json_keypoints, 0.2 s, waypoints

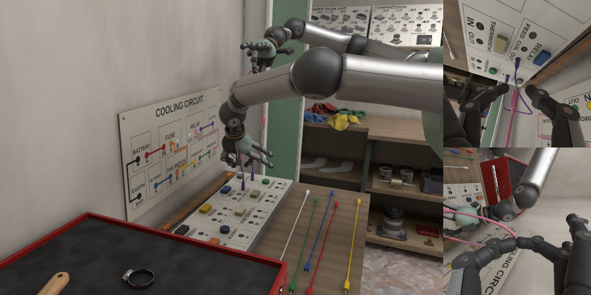R 623 -62 453, 10 90 -41, 6 41 91, 0, tips 0 -9 128, 23 78 145, 0 5 131, -23 78 145. L 655 -43 150, 4 -56 -83, 98 20 -9, 23, tips 0 21 145, 23 -102 129, 0 -20 147, -23 -103 129. Base. Camera 381 1023 544, 29 -91 -29, -95 -30 1
{"right": {"points": [610.3, -170.8, 503.0, 622.0, -66.3, 444.4, 623.1, -58.1, 462.6], "thumb": [0.0, -9.3, 128.3], "index": [23.0, 78.0, 145.3], "middle": [0.0, 5.2, 131.1], "ring": [-23.0, 77.8, 144.9]}, "left": {"points": [650.5, 23.5, 250.0, 675.9, -38.7, 148.2, 633.7, -47.4, 152.2], "thumb": [0.0, 21.4, 145.1], "index": [23.0, -102.3, 129.2], "middle": [0.0, -19.6, 146.7], "ring": [-23.0, -102.5, 129.0]}, "base": [0.0, 0.0, 0.000]}

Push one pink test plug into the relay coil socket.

{"right": {"points": [610.2, -170.9, 503.2, 621.8, -66.4, 444.5, 623.0, -58.2, 462.7], "thumb": [0.0, -2.8, 124.7], "index": [23.0, 78.7, 145.0], "middle": [0.0, -6.3, 122.6], "ring": [-23.0, 77.5, 145.1]}, "left": {"points": [664.2, 12.7, 259.6, 682.3, -51.9, 157.8, 639.5, -55.8, 161.9], "middle": [0.0, -19.7, 146.7], "ring": [-23.0, -102.3, 129.3]}}
